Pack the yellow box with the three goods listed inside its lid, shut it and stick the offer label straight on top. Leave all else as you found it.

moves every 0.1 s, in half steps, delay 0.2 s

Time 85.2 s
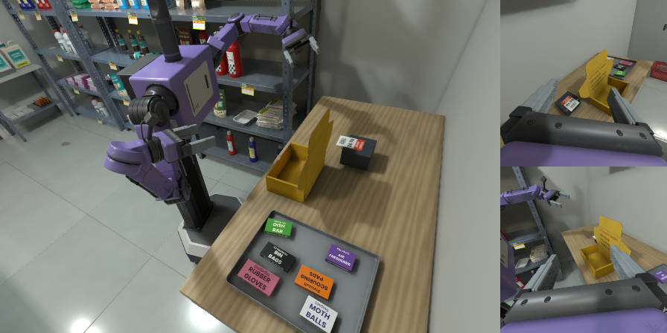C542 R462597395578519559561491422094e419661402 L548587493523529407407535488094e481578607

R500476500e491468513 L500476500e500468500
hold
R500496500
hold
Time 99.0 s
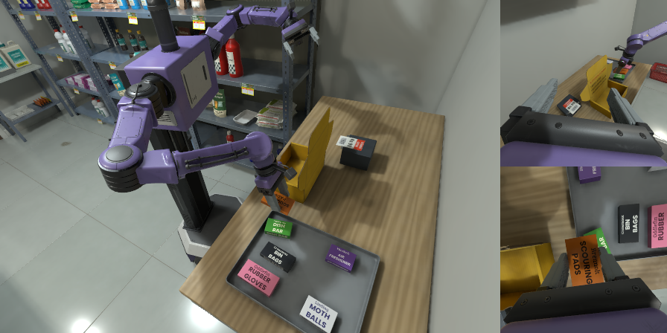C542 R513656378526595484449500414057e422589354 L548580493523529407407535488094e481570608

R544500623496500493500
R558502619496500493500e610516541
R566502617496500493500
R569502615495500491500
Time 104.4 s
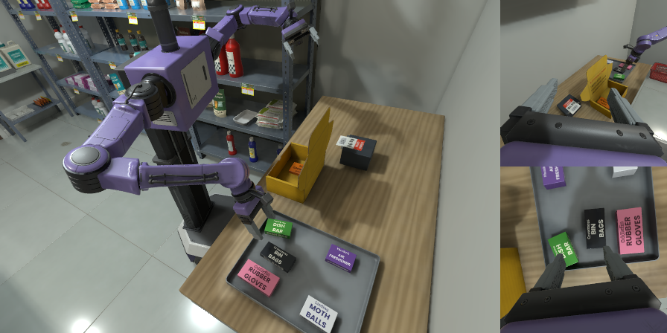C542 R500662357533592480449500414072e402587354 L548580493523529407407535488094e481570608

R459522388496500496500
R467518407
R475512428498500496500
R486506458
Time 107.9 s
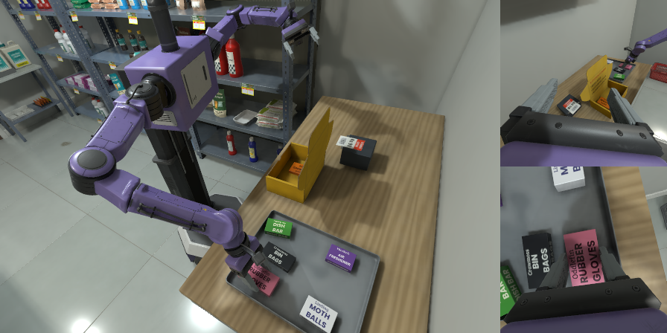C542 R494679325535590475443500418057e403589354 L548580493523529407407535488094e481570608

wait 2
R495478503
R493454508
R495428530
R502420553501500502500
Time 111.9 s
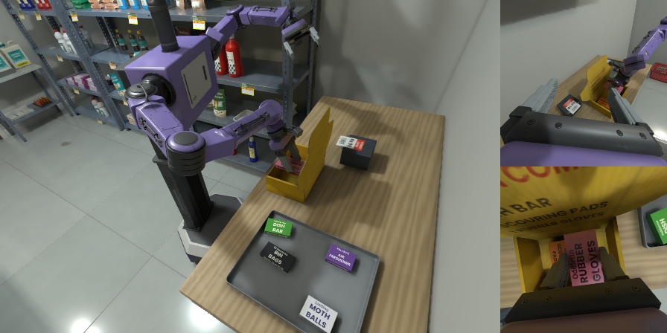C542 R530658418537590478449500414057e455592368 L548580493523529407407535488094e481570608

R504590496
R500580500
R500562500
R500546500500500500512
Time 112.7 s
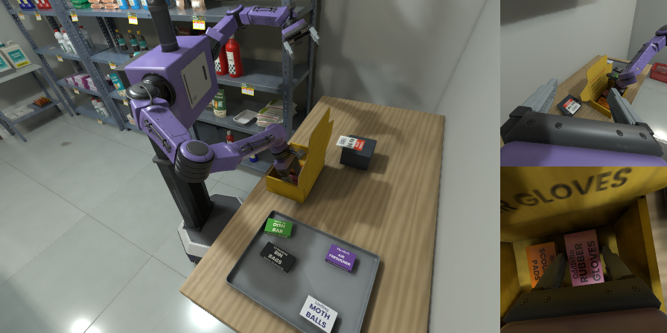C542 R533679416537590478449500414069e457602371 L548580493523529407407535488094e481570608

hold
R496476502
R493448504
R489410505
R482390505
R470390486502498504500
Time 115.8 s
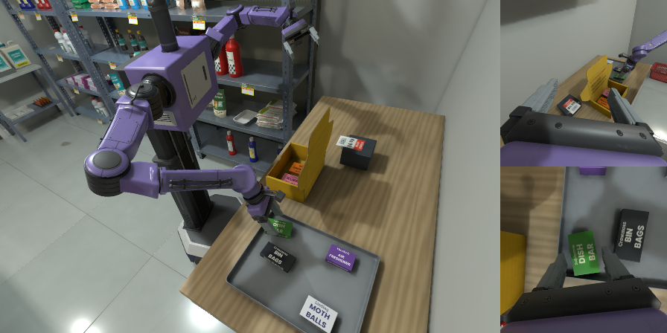C542 R509674367541590488470501405066e412591354 L548580493523529407407535488094e481570608

R506512499
hold
R500500500500500500497
hold
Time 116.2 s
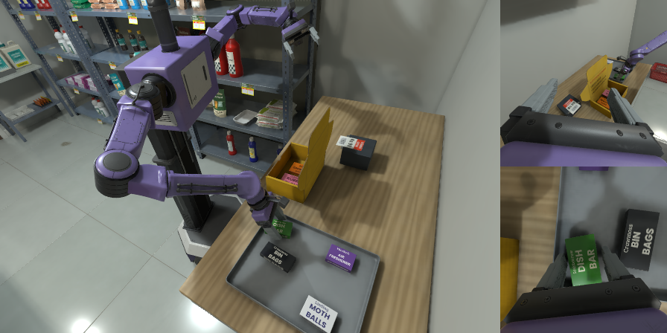C542 R512679366541590488470501405066e416592354 L548580493523529407407535488094e481570608

R498500501500500500497
hold
R500500500500500500497
hold
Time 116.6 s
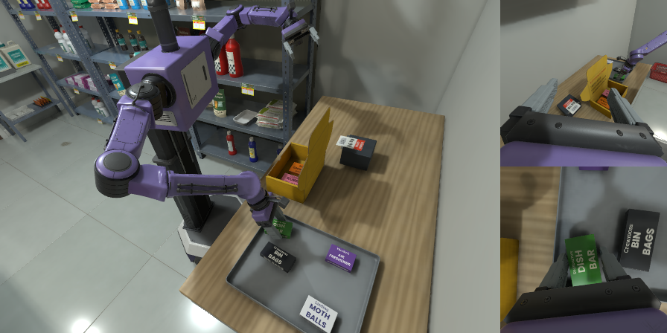C542 R512679366541590488470501405060e416592354 L548580493523529407407535488094e481570608

R500500500500500500497
hold
R500500500500500500497
hold
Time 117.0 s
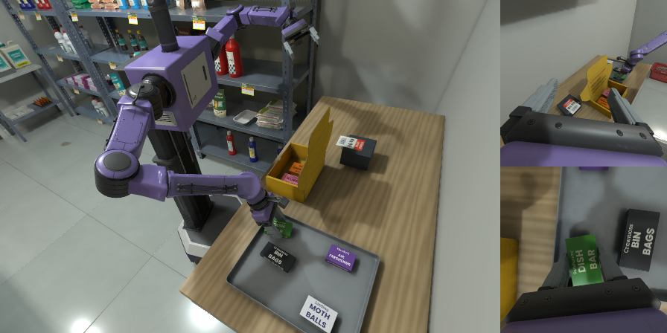C542 R512679366541590488470501405054e416592354 L548580493523529407407535488094e481570608

R500500500500500500497
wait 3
R496474502
R490448507
R488418526501504502500
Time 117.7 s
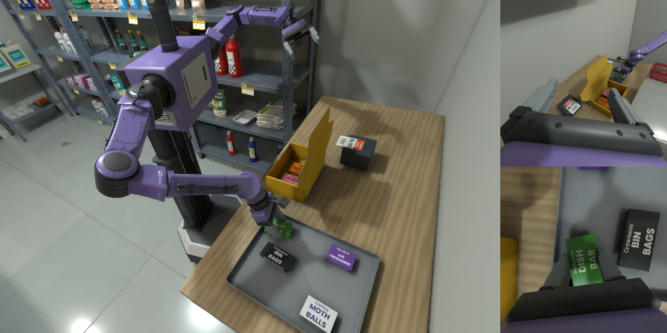C542 R512679366541590488470501405051e416592354 L548580493523529407407535488094e481570608

R488408551501508506500
R498412584503514510500
R507426606504518512500e551498503
R521446622503520510500
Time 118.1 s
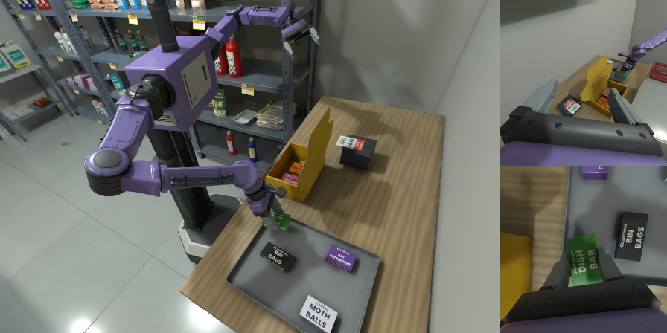C542 R510668369540591487468501405051e412590354 L548580493523529407407535488094e481570607

R534462626503518505500
R549476628500516500500
R560486624498514496500
R567496619496512493500
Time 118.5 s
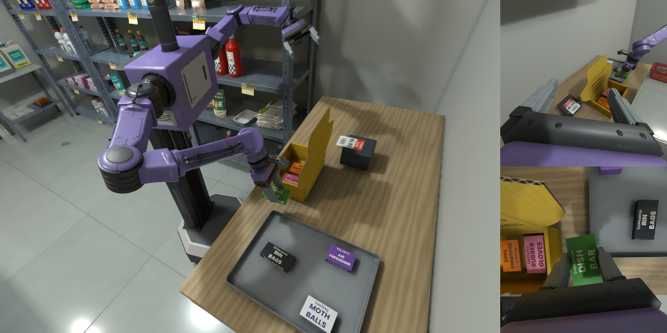C542 R513657388533593485458500409051e424589355 L548580493523529407407535488094e481570608

R567500612495510491500
R557500595495508491500
R543500572
R523498542
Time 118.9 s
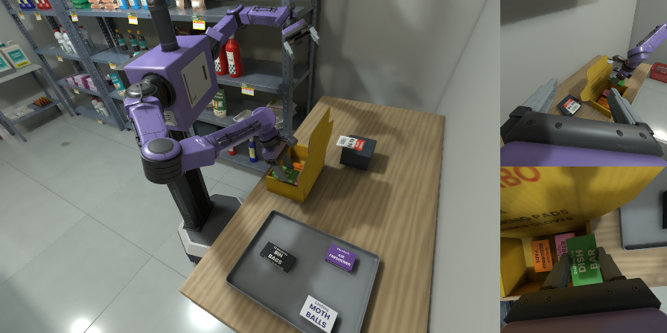C542 R523656409535592481451500413051e445590362 L548580493523529407407535488094e481570608

R509498518501502497500
R502498504
hold
R500500500
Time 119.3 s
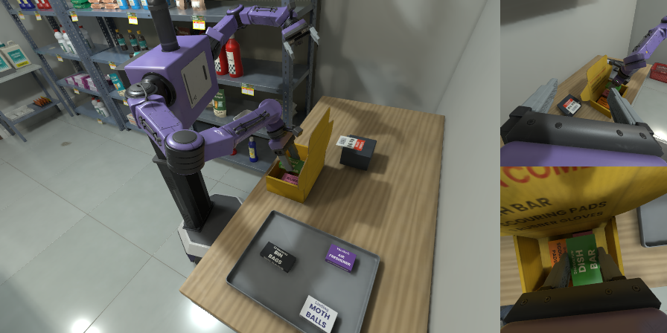C542 R529656418536591478449500414051e455591368 L548580493523529407407535488094e481570608

hold
hold
R508516494
R516534487498498501500
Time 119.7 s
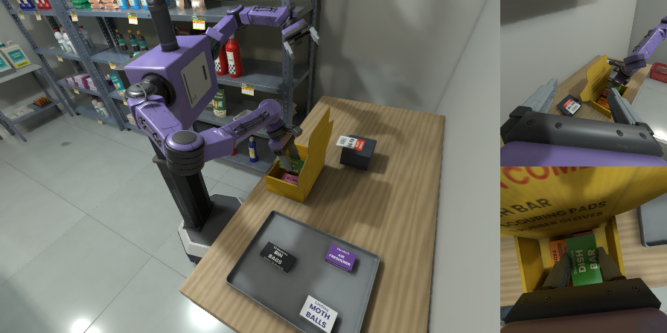C542 R529656418537590479449501414051e455591368 L548580493523529407407535488094e481570608

R520558486
R515570490
R506572495
R501560497
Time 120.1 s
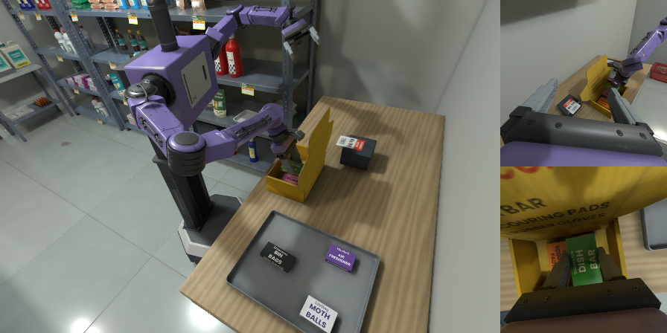C542 R531661417537590478449500414051e456593368 L548580493523529407407535488094e481570608

R500546500
R498538501500500500512e501524506
R500524500e499516503
Re498512501
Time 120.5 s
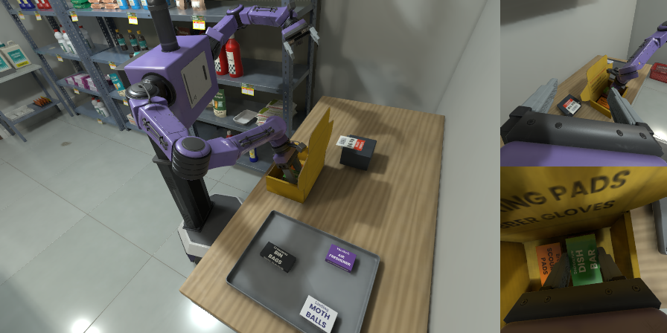C542 R532672416536591478449500414051e456598370 L548580493523529407407535488094e481570608

hold
hold
hold
R496480502
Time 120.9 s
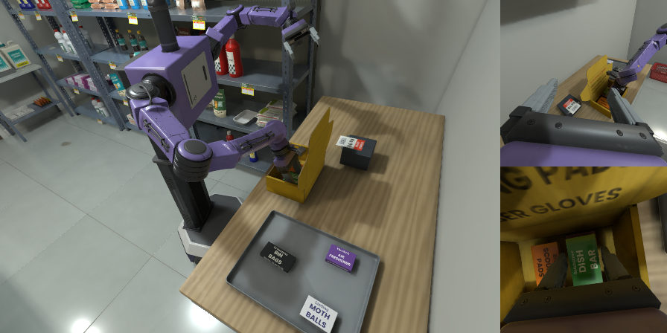C542 R532675416536591478449500414063e456600371 L548580493523529407407535488094e481570608

R491458505
R486426507
R481408507500498500500
R477400503500488500500
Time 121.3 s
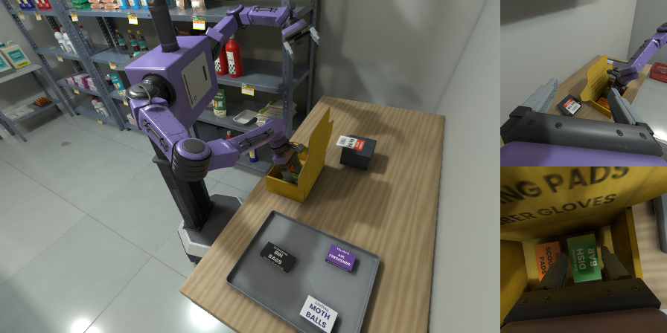C542 R532672416536591478449500414063e456599370 L548580493523529407407535488094e481570607

R470408495498478501500
R470424490499470503500
R474444488499472503500
R485466492501480502500
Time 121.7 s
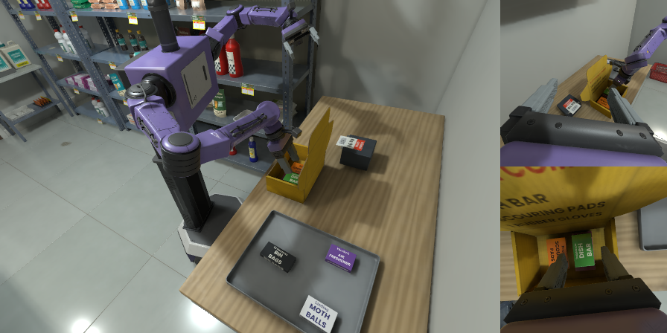C542 R527655417538590481456499410063e453591366 L548580493523529407407535488094e481570608

hold
hold
hold
hold
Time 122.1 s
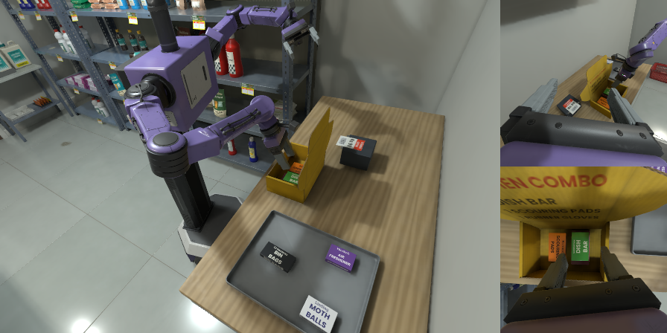C542 R525649416539591485467499406063e447587362 L548580493523529407407535488094e481570608

B500500499
B497500490
B491500473
R496500497 B485501453
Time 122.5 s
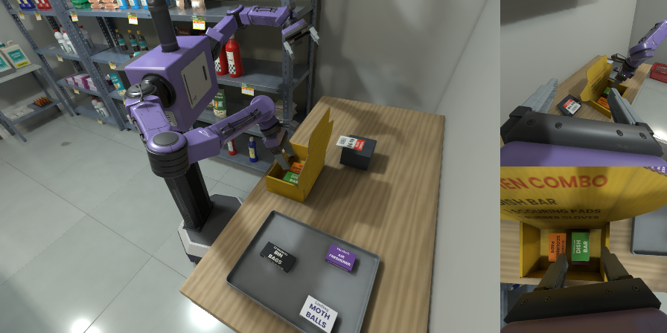C542 R525649415539591485466499406063e447587362 L548580493523529407407535488094e481570607

L493496495 B481501441
R492498495 B479501437
B480501442
B484501451
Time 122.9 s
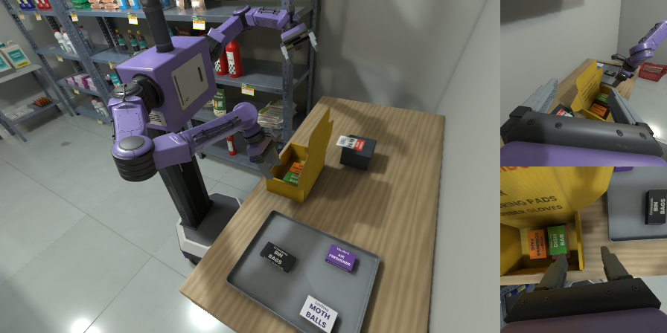C542 R507649403537591480454499411063e427587361 L541580477510529405406535501094e489570601

L505502503 B490500469
hold
R507502502 L505502503
L505502503
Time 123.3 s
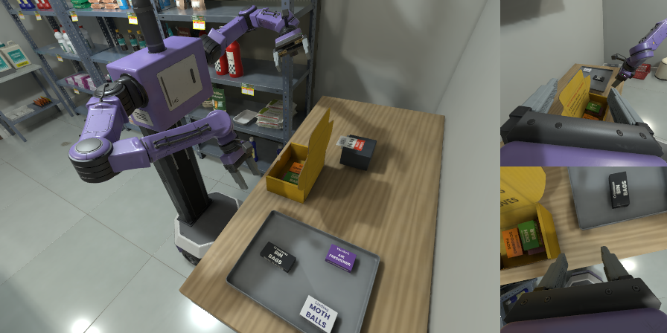C542 R490649394534591476443499418063e402588363 L532580463498529404407535513094e498570591

R501500501
hold
hold
hold
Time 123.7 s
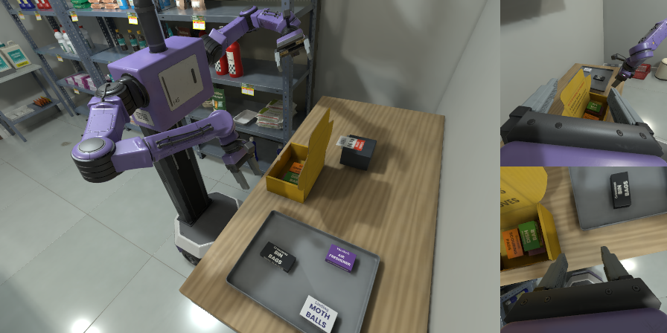C542 R491649395534591476444499417063e402588363 L534580464498529404407535512094e497570591

hold
hold
hold
L503496497497500497500
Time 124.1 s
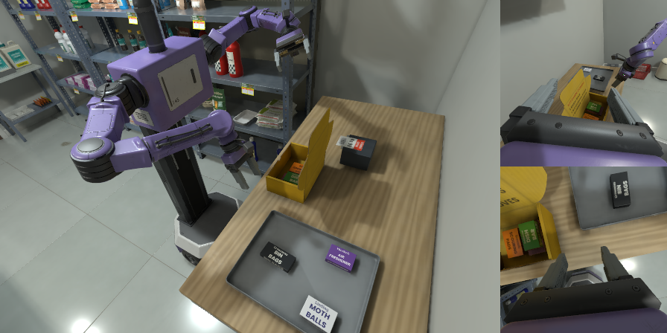C542 R491649395534591476444499417063e402587363 L534580464498529404407535512094e497570591

L509490492495498494500
L519484486491496490500
L527480479488496487500
L534476475487494482500e517498483
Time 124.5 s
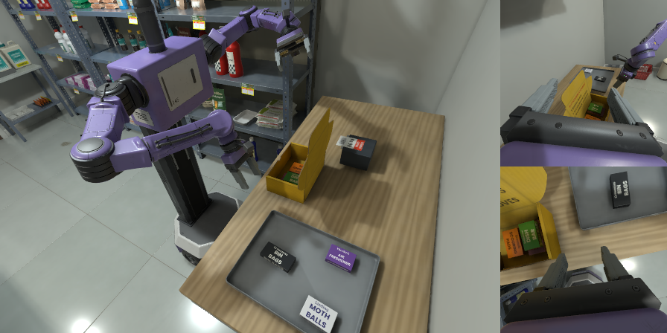C542 R491649395534591476444499417063e402587363 L534579463499528404408537512094e498570591

L540470470483492478500e521502479
L550468466480488475500e526506475
L558466462478484472500
L565466461478480472500
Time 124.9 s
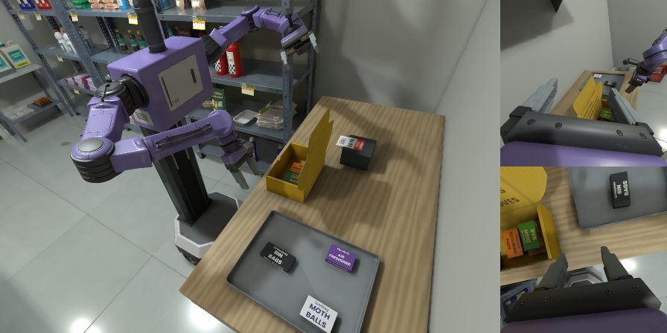C542 R491649395534591476444499417063e402588363 L539575459504521402411546506094e500569588

L570470462478476472500
L579474465480472472500
L585484470482466473500
L592494477484462476500
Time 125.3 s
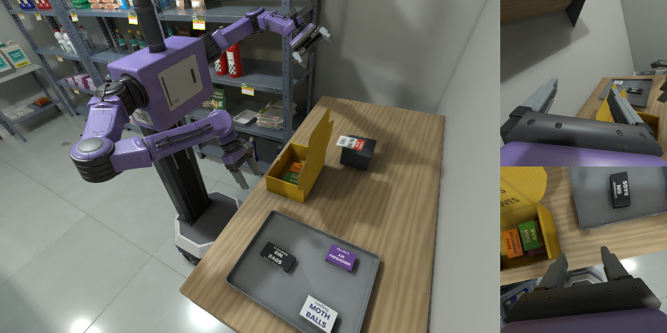C542 R491649395534591476444499417063e402587363 L551569452519505402422561488094e505570583

L597510486488458481500e532552461
L604524496494454487500e529558461
L606544508500452494500e526564463
Re499500501 L605562519507452499500e519568467
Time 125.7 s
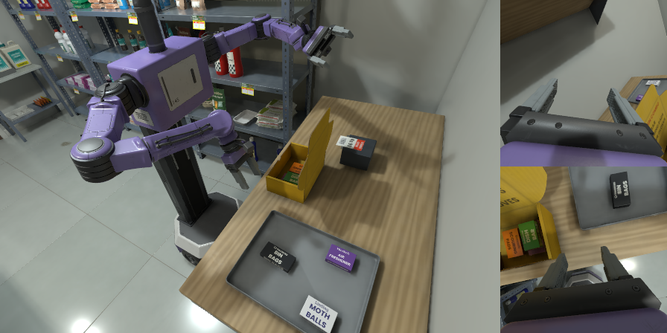C542 R491649395534591476444499417063e402587363 L567568448539492408436569467094e511576576

L599578530511454504500e512570474
L594592540515454508500e507572475
L585602548518458514500e503568479
L573606550520462517500e498564483
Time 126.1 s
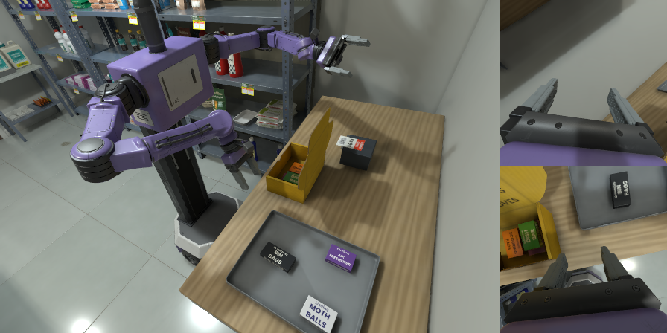C542 R491649394534591476444499417063e402587363 L585579451563496422448571454094e515587570

L559606552519468518500e495556488
L545598548519474518500e494550490
L534588545517478517500e492542494
L525570537515484514500e493534495
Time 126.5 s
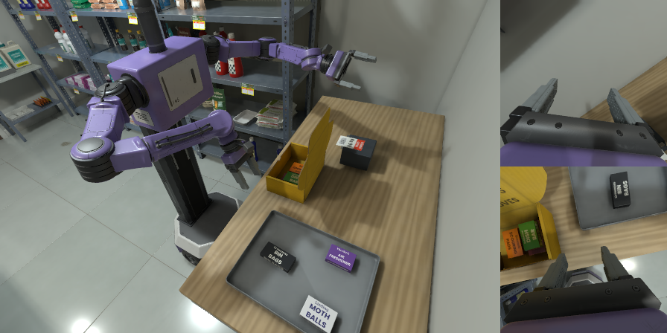C542 R491649395534591476444499417063e402587363 L596594458576508436451572451094e515598567

L515552526509488510500e495524497
L509530516505494506500e497514497
hold
hold
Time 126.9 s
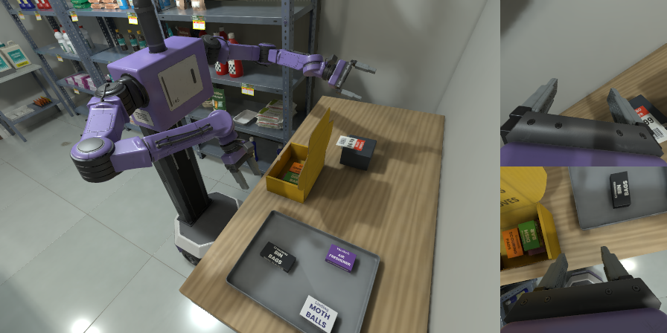C542 R491649395534591476444499417063e402587363 L601609465582521446450572452094e514605566

hold
R511490498500488500497 L491506492507506507495
R523478496499474501500 L481512488513514515489
R532468493500462503500 L473516481520520522500
R536464492500456503497 L467518481524522527494
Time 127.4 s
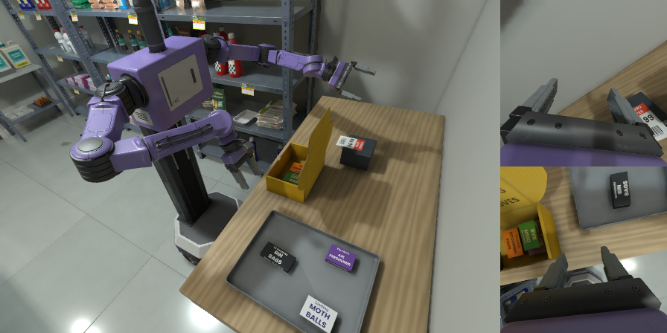C542 R491649395534591476445499417063e402587363 L601610465581523447449572453089e513605566

R537462491500454503500 L466518479525524528500
R537462491501452501497 L464518481525526528494
R539460492501452501500 L464520481525526528500
R537460494501452501497 L463520482525526528494
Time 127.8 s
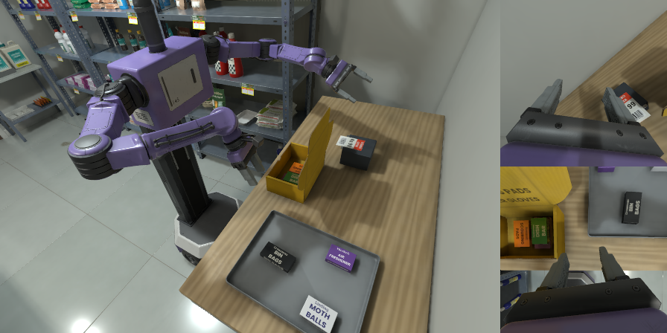C542 R497643393537591485466498406057e402585363 L597613462570541442434569469077e515599566

R537462494500452503500 L462518481525526528500
R537460494499452501497 L462518481524526527494
R536462492499452501500 L462516481524526527500
R536462492499452501497 L461518483525526528494
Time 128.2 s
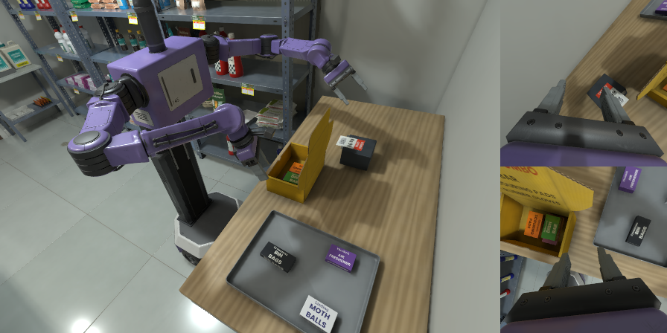C542 R503637392539592496494498400051e404582363 L590616459552560440420559490065e517594563

R536462492500452503500 L461516483525526528500
R537462491500452503497e532494512 L461518483525526528493
R537466491500452503500 L463516485525526528500
R537472491500452503497 L461516486525526528495
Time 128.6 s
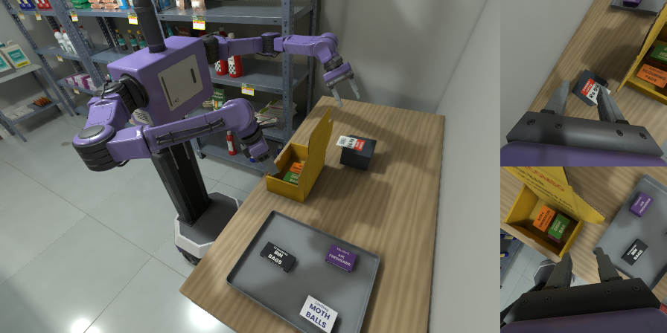C542 R510630391537593506523498403045e408580365 L584619456532576443412546510053e520590556

R538480488500454503500 L461514486524526527500
R538484488500454503497 L461514486525526526493
R539490487500454500500 L461514486525526526500
R542496487500452500497 L462512488525524526496
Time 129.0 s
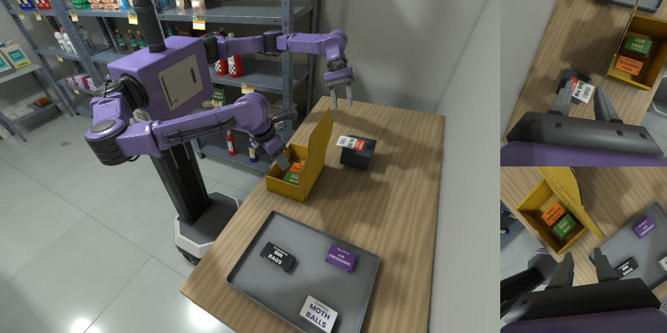C542 R516625389532593516549499413039e416578368 L577622453510587452409527530041e521586546

R543504486499452501500 L467512489523522525500
R543508486500452503497 L471508491520520522500
R541508485499456501500 L482504495
R535506488499462501500 L490502498507506507500
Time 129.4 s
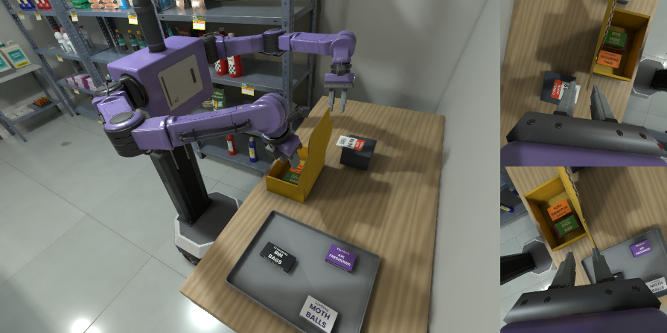C542 R523624387525594525571499430033e425577373 L571624451490593465412508546030e522582534

R522502491
R510500496500488500500
hold
R499500499
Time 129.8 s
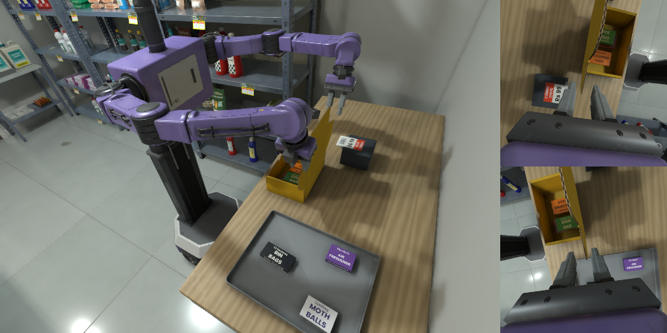C542 R529625385518594529585500448030e437577383 L569625450482594471414499551030e521581527

hold
hold
hold
hold
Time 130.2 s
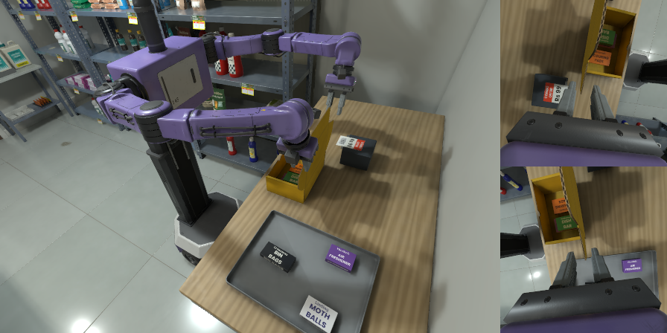C542 R530625384517594530586500449030e438577384 L568625450482594471414499551030e521581527

hold
R501514504500502500500 L499516496
R506530510499504501496 L495532491500498500496
R508544515 L494546487
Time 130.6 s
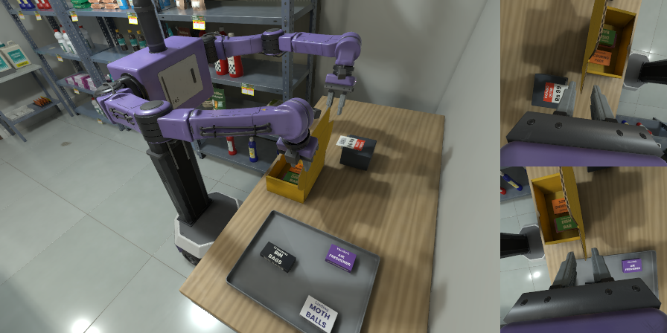C542 R530625384517594530586500449030e438577384 L569625451482594471414499551030e521581527

R510550518499502501496 L492550485500498500496
R509548516 L492548485
R506540513499500499496 L491542487500500500496
R504526507 L492526491
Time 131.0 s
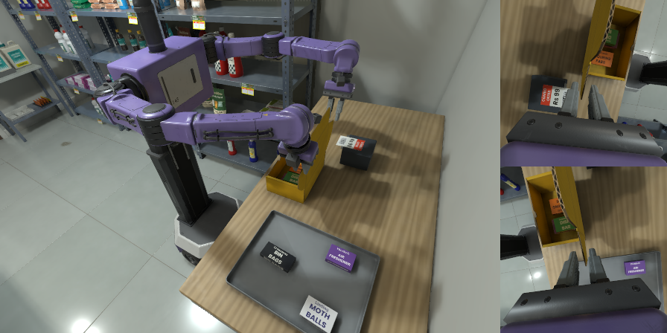C542 R531631386517594529585501448022e438580384 L568631449482594471413499550022e521584527

hold
hold
R500500500500500500496 L500500500500500500496
hold
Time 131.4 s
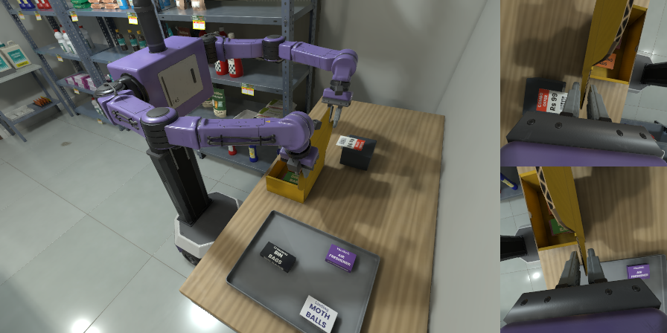C542 R532637388518594528585500448018e439583385 L567637447482594471413499550018e521586526

R500500500500500500496 L500500500500500500496
hold
R499500501500500500497 L499500501500500500497
hold
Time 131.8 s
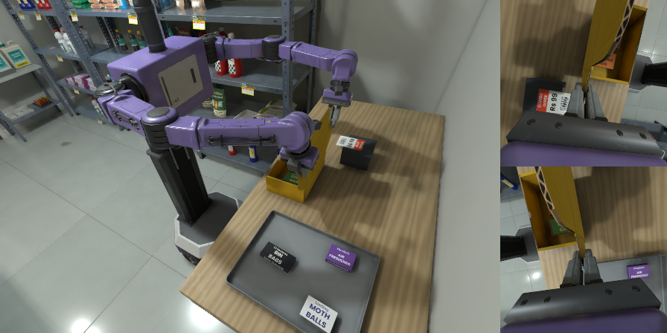C542 R532637388518594528585500448010e439583385 L567637447482594471413499550010e521586526

R500500500500500500497 L500500500500500500497
hold
hold
hold
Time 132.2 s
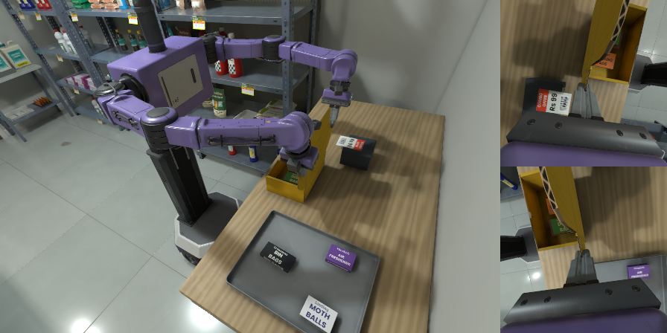C542 R532637388518594529585500448002e439583385 L567637447482594471413499550002e521586526

R497500503501512499500 L496498501499488499500e503512521
R494500505501526499506 L493498504499474499506
R491500508501536499500 L488498505499462499500
R490500509500542500500 L486500505497456500500
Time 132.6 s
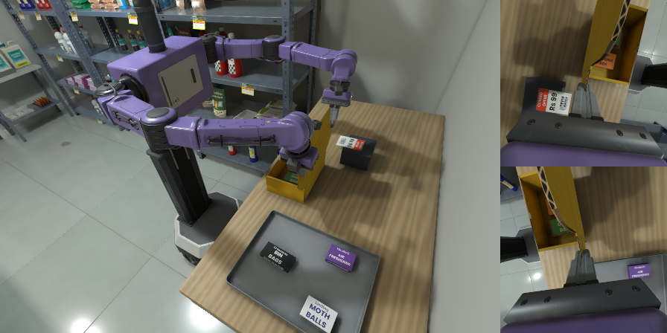C542 R532637388518594528585500447002e439583384 L567637447483594471413499549002e521587526

R488500511500544500500 L486500505499454501500
R489500512500546500500 L486500502499454501500
R489500512500548500500 L486498502499452501500
R491500514500548500500 L484498500500452500500
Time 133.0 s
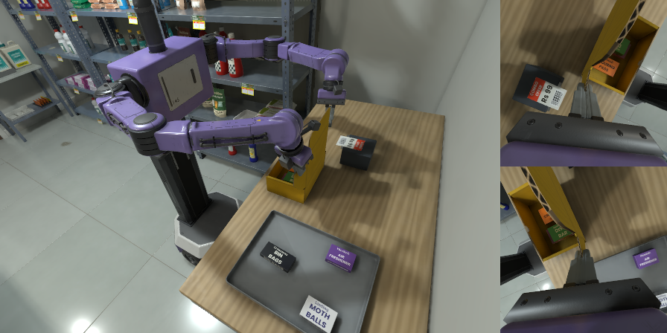C542 R530637389524594523570499429002e433583379 L564637448491594467404501527002e522589535

R491500514501548499500 L484500500500452500500
R492500515501548499500 L484500500499454499500
R493500514500546497500 L483500499497454500500
R493500514499546499500 L483500499497454500500
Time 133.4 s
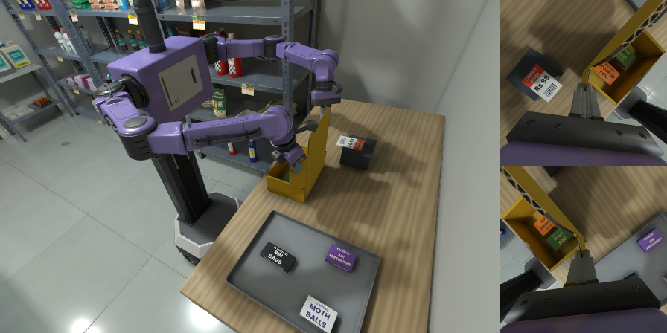C542 R528637392531594514544499410002e428583375 L562637448502594466400501496002e522591541

R495500515500546497500 L482500497497452500500
R495500515500548497500 L483500496499452499500
R496502517500548497500 L483500496497454497500
R496502517499546496500 L483502496496454498500e498510504
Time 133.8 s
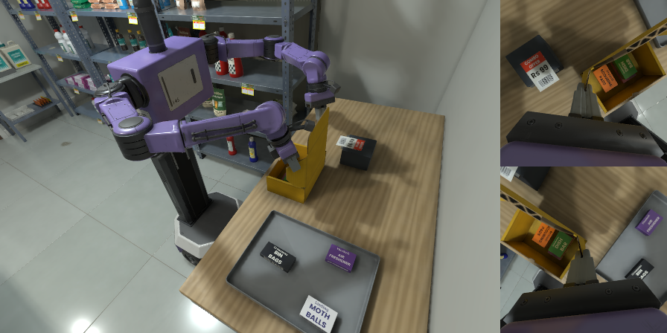C542 R527637394535593506522498402002e426582373 L559637448511593466404502472002e521591544

R496502517499546496500 L483502496496454498500e499512499
R496502517500546494500 L485502495495454497500
R496502517499546493500e507506505 L485502495495454497500
R495504518499546490500e507506505 L482504495493454495500
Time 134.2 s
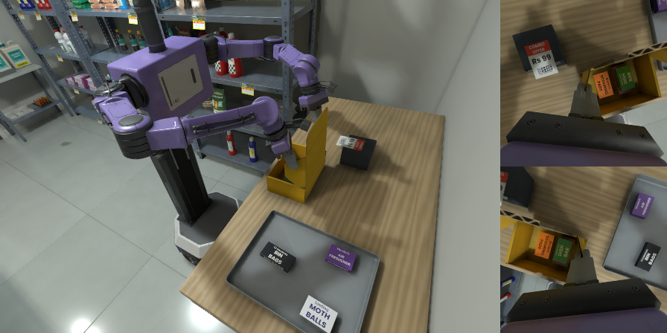C542 R527637397538592494490497401002e426581374 L556637447523592469417502444002e521592545

R495504518498544489500 L480504496491454492500
R493506519498544486500 L480506496489456491500
R490508519497542481500 L479508500485460486500
R486514520494538476500 L477512501483464483500
